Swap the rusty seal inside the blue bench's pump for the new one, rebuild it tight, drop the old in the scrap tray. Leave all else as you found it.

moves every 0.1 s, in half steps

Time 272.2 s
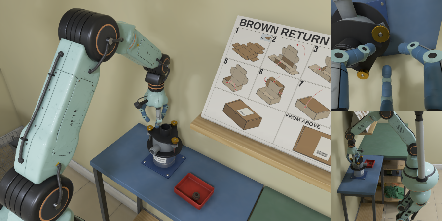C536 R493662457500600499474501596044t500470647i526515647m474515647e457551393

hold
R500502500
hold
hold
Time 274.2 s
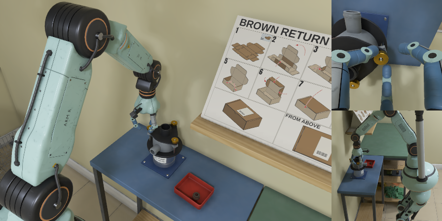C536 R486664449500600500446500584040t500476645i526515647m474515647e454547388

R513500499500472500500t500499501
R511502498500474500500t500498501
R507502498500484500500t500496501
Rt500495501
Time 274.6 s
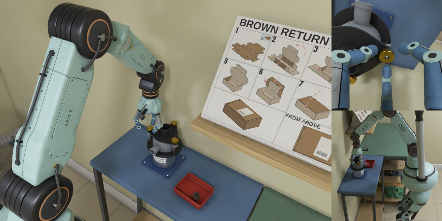C536 R489664449500600500432500573041t500474645i526515647m474515647e455547388

Rt500496501
hold
Rt500505501i494497500m505497500
Rt500511500i489494500m511494500
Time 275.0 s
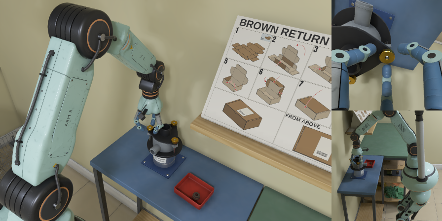C536 R489664448500600500432500573039t500473647i524514647m476514647e455547388

Rt500512500i489494500m511494500
Rt500507497i490494496m509494496
Rt500501500i499499500m504497500
Rt500509496i488493494m511493494
R500498500t500517493i479488488m520488489
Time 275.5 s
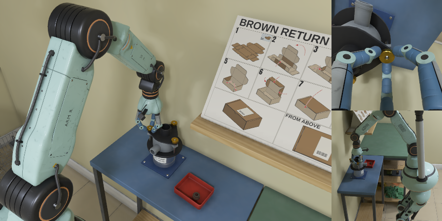C536 R488664449500600500432500573022t500481646i517509647m484509646e455547388

Rt500520490i474485483m524486484
Ri475486484m523487485
Rm521487486
R500498500500502500500t500519490i473486483m522486485
R500498500500506500500t500520489i472485481m524484483
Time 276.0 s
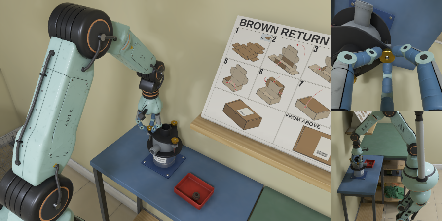C536 R489664449500600500432500574019t500483646i517508647m486510646e455547388

R500498500500510500500i471485480
R498498499500518500500i472486481m523484483
R498498499500526500500t500520489i472487482m522483484
R498498499500528500500
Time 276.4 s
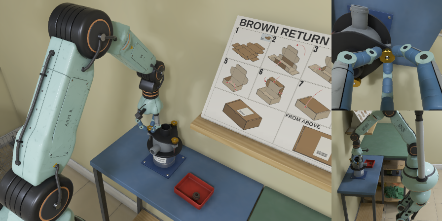C536 R489664449500600500444500583019t500483646i517508646m487510646e455547388

R498498499500528500500
R498498499500528500500
R500498500500526500500
R499498502500528500500i472488482m521483484
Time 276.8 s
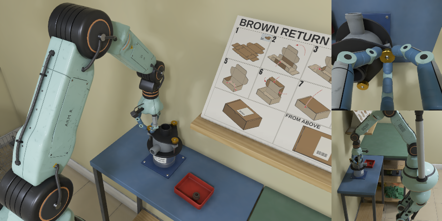C536 R489664449500600500462500592020t500482646i517508647m487510646e455547388

R497498500500528500500
R498498499500528500500
R500498500500528500500i472487482m522482484
R500498500500526500500
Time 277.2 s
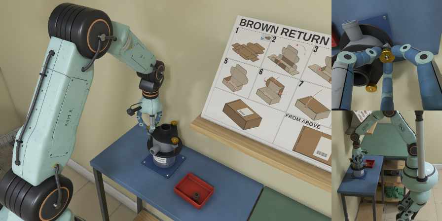C536 R489664448500600500482500598019t500482646i517507646m487510646e455547388

R500498500500524500500t501521488i471488481m522481483
R500498500500516500500
R500498500500506500500t501521489i470490482m520480484
hold
Rt501521488i469491481m520478483
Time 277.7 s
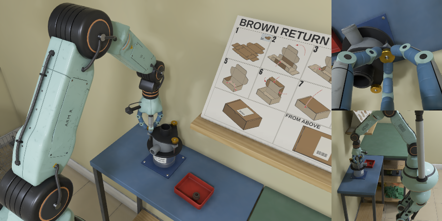C536 R489664448500600500491500600019t500483646i517506646m487511646e455547388

hold
hold
hold
hold
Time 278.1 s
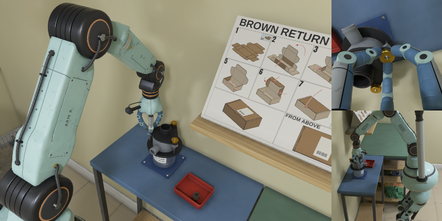C536 R489664448500600500491500600019t500483646i517507646m487510646e455547388

Ri469492481m520478483
hold
hold
Rt500511495i484494492m512490493
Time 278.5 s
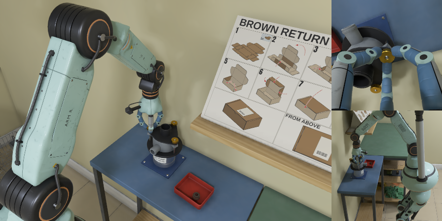C536 R489664448500600500491500600019t500482646i516508646m486509646e455547388

Rt500501500i500499500m501501500
Rt500498500i502500500m499502500
R500498500t500496500i503502500m497502500
Rt500492499i507505499m491504499
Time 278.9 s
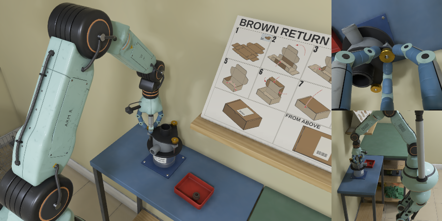C536 R489663449500600500491500600026t500479646i519509647m484511646e455547388

Rt500491500i507506500m491504500
Rt500495500i505504500m493502500
Ri501502501
Ri499501500
hold
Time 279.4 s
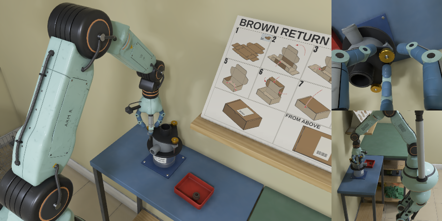C536 R489663448500600500491500600040t500472646i525514647m476514646e454547388

R499500502500482500500
R499500502500446500500
R500500500500420500500
R500500500500414500500
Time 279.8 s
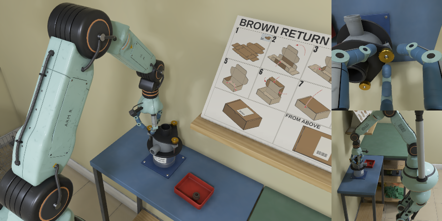C536 R488663449500600500457500590040t500472646i524514647m476514646e454547388

R500500500500434500500
R500500500500468500500
hold
hold
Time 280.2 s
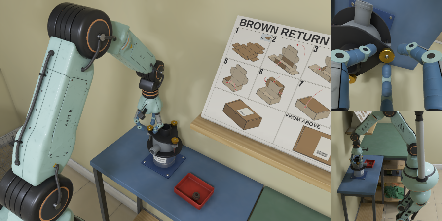C536 R488663449500600500432500573040t500472646i524514647m476514646e454547388

hold
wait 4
R500502500t500511500i490494500m509495500
hold
Rt500503500i498499499m502499500
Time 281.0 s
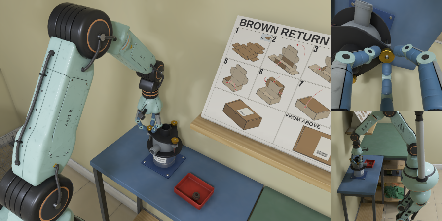C536 R488664449500600500432500573024t500480647i517510647m482510646e454547388

Rt500506497i490494495m509495496
R500500500t500516491i479487486m520488487
Rt500527485i467481476m532482477
Rt500524487i471483479m528484481
Rt500518492i478486486m521489488
R500498500
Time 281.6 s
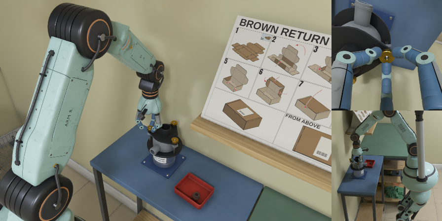C536 R488664449500600500432500574019t500482645i515509645m485508645e454547388

Rt500517491m521489487
R500500500500504500500
R500500500500510500500
R500500500500514500500
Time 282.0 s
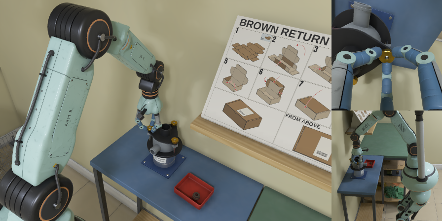C536 R488664449500600500436500577019t500482645i515509645m485509645e454547388

R500498500500516500500
R500498500500516500500
R500500500500516500500
R500500500500510500500i476488485m519486487
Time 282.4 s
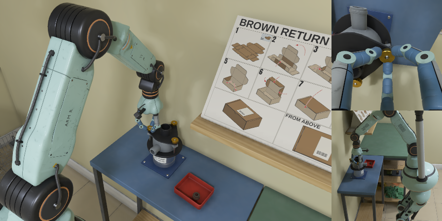C536 R489664449500600500445500584019t500482645i517507646m487510645e454547388

Rt500520489i472487481m522484484
Rt500522487i469486478m524482481
Rt500525485i466484475m527481478
R498498499500502500500
R498498499500510500500m526480478
R498498499500520500500
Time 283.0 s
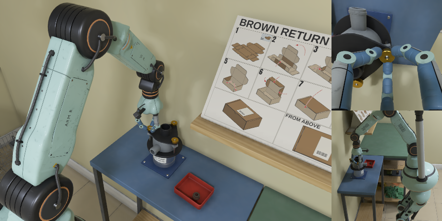C536 R489664449500600500448500585019t500483645i516507645m487510645e454547388

R498498499500524500500
R498498499500522500500
R498498499500514500500i466486475
hold
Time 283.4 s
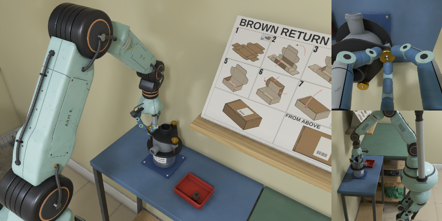C536 R489664449500600500461500592019t500483645i517507645m487510644e454547388

hold
R498498499500508500500i465487475m525478478
R498498499500514500500
R498498499500516500500
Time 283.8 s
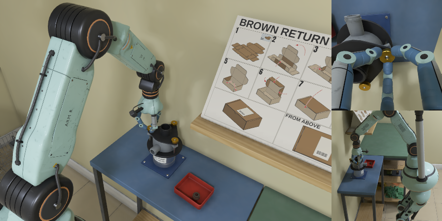C536 R489664448500600500465500594019t500483645i516507645m487510645e454547388

R498498499500516500500
hold
Rt501524485m525477478
Rt501524485i464488474m524477478
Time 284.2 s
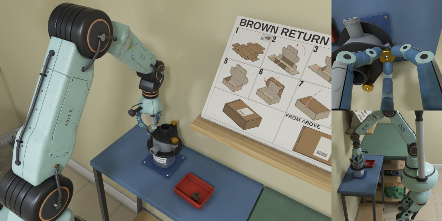C536 R489664448500600500472500596019t500483645i516507645m487510645e454547388

hold
R498498499500504500500
R500498500500512500500
R500498500500522500500
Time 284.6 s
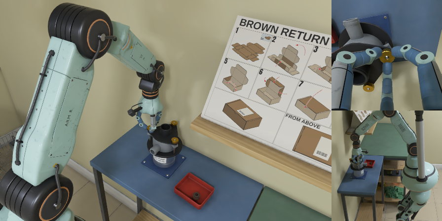C536 R489664448500600500475500597019t500483645i516508645m486509645e455547388

R498498499500526500500
R497498500500524500500
R499498502500516500500
hold
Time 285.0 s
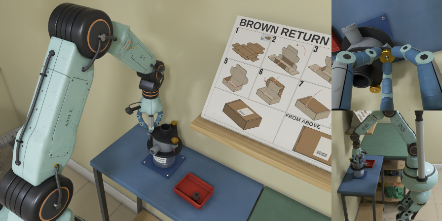C536 R489664448500600500490500599019t500483645i516508645m486509645e455547388

hold
Rt501519490i472490482m521484485
Rt500507497i489497495m507493496
Rt500499500i501500500m499500500
Rt500497500i502502500m497501500
R498498499t500496500i504503500m496502500
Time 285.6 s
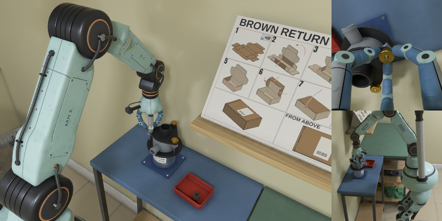C536 R488664449500600500491500600024t500479646i518509646m484511645e455547388

Rt500490500i508507500m490504500
Rt500490501i508506501m490504501
Rt500494501i505504501m493503501
hold
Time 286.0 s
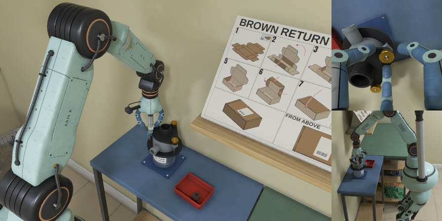C536 R488663448500600500491500600043t500470647i525514647m475515646e454547388

hold
R500496500
R500486500
R502472501
R506456505
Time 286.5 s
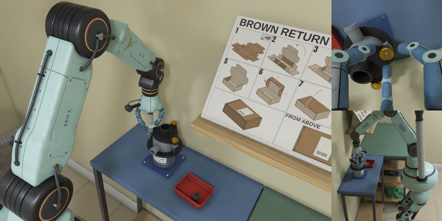C536 R488660449500600500491500600043t500470647i526515647m475515646e454546387

R511446508
R513460509501494498500
R515476511504484498500
R518490513505470496500
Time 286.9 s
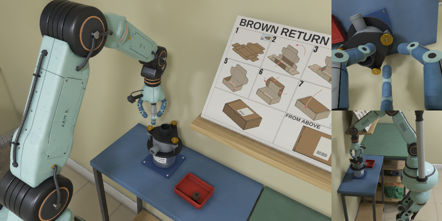C536 R491652451501600501485499599043t500470647i526515647m475515646e453545384

R523494519508460496500
R529500524508454496500
R534506525508452496500
R537510527509452494500
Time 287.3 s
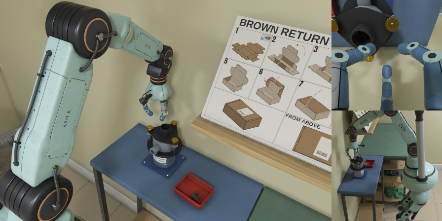C536 R497651455502600507454495589043t500470647i526515647m475515646e455546386

R538512530509452494500
R538512530511452495500
R537514527511452495500
R534512525509456494500
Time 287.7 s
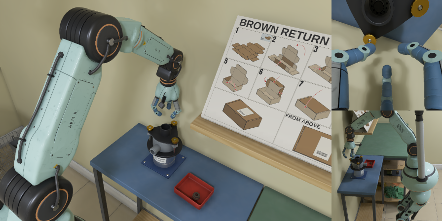C536 R506654462502599515425491565043t500470647i526515647m475515646e460550390

R526514522508464496500
R517524515505478496500
R510532507502490497500
R503532502
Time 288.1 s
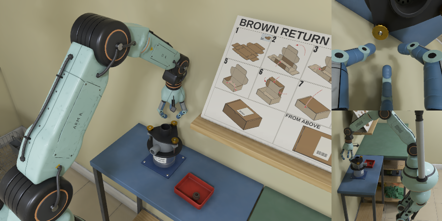C536 R510659465501598519414492550043t500470647i526515647m475515646e464554393

R502524501
R500514500
hold
hold
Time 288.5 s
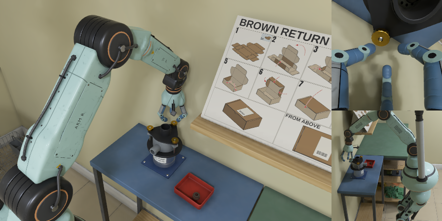C536 R510663465502598519414492550043t500470647i526515647m475515646e465555394

hold
R496500492
R490500483502498501500
R488498479
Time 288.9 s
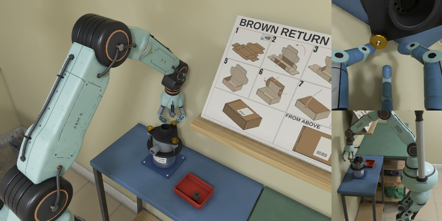C536 R509662463501598520413491549044t500470647i526515647m475515646e464554392

R488498476
R483502473
R478502472
R477500478t500510498
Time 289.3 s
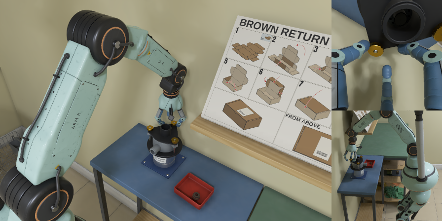C536 R507662458501598520413491548050t500460649i526515647m475515646e462551389

R482500484496504502500t500514497
R506500485492508501500t500516496
R528500486483510503500t500515496
R534504500475516504500t500509497
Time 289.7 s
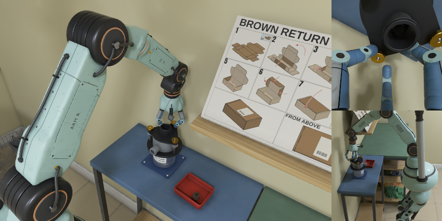C536 R508662455501599514415494553041t500474645i526515647m475515646e463551389

R531508512472518504500t500499500
R518506513482512501500t500495502
R506502505493504500500t500494502
hold
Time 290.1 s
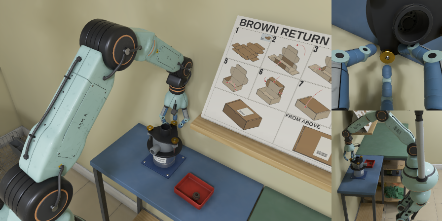C536 R513664457500600500420500561043t500472646i526515647m475515646e467557396

hold
Rt500505501i495497500m504497501
Rt500511501i489494500m509494501
Rt500512500i489494500m510494500
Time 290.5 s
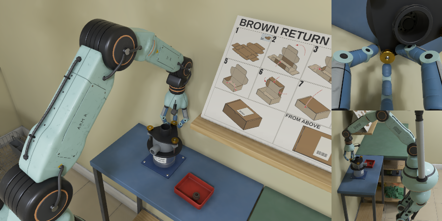C536 R513664457500600500420500561035t500476647i522513647m478513647e467557396

Rt500505498i495497498m505497498
Rt500513494i484491492m516491492
Rt500518491i478487486m523487486
Rt500523487i471483479m530483479
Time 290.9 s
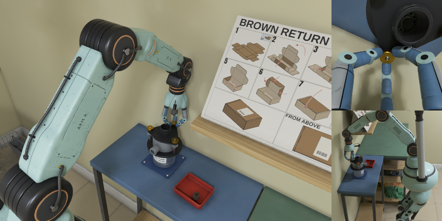C536 R513664457500600500420500561020t500484645i516509646m483509646e467558396

Rt500524485i468482476m532482476
Rt500524485m533482475
Ri468484476
R499498502500504500500
R499498502500510500500
